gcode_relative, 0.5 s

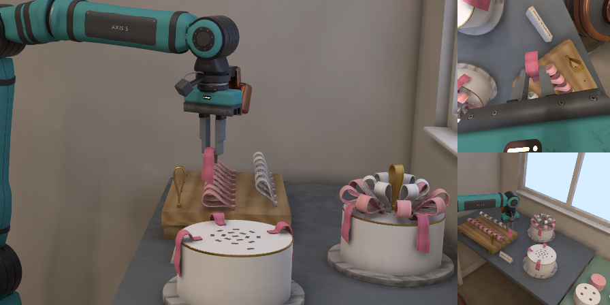R 507 -412 219, 2 2 -100, -68 73 0, 20. Base. Camera 38 -1865 521, 32 93 -20, 95 -32 3

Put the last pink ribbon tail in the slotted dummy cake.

G91 G1 X-14.7 Y-142.6 Z-0.7 A-0.2 B0.3 C20.0 S17.8
